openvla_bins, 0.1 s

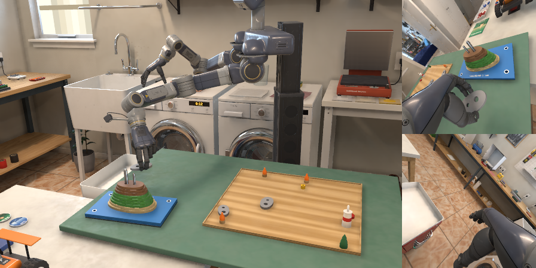R -240 -258 2031, 3 94 33, -100 3 1, 96, tips 15 -12 123, 21 106 124, 4 106 125, -13 107 122, -28 104 102. L -218 112 1438, 5 94 34, -40 -29 87, 41, tips 15 -15 124, 24 -71 126, 6 -72 125, -10 -40 60, -21 -40 54. Base. Camera 657, -3 -94 -33

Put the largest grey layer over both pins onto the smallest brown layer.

128 128 128 128 128 128 255 128 128 128 128 128 128 128 128 128 128 128 128 128 128 128 127 121 106 128 144 134 71 128 128 128 128 128 128 128 128 128 128 128 127 128 128 127 128 128 128
